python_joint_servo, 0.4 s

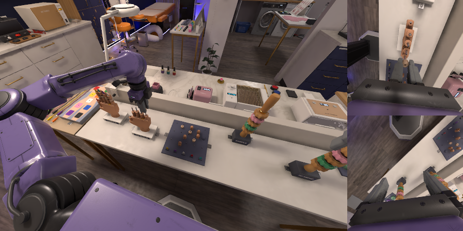R joints 168 69 57 117 66 155 -167, 320 -299 395, 0 0 -100, 50 87 0, 94. L joints 118 69 76 115 -35 -119 -1, 441 285 214, 0 0 -100, 100 4 0, 17. Torso joints 686. Base. Camera 123 26 618, 61 22 -76, 34 -94 0
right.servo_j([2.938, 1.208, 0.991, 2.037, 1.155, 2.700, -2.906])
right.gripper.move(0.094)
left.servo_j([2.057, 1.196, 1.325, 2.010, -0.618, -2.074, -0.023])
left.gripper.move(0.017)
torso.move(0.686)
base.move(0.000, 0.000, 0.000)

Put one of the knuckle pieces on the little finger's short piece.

left.servo_j([2.024, 1.209, 1.315, 2.031, -0.673, -2.028, -0.046])
left.gripper.move(0.011)
